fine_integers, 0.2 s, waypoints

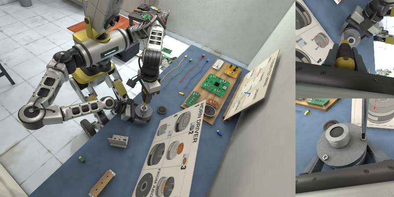R 440 -51 804, 56 66 -50, 76 -65 0, 92. L 464 -79 992, 0 -1 -100, -94 35 0, 32. Base. Camera 749 -440 1538, -39 51 -77, 71 69 10
43979,-5103,80438,-21865,-10058,-12665,9225,46399,-7888,99150,17909,-25713,73,3207,0,0,0

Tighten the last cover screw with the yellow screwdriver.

43959,-5048,80442,-21972,-10158,-12587,8804,46527,-7914,98922,14431,-27815,63,1757,0,0,-2
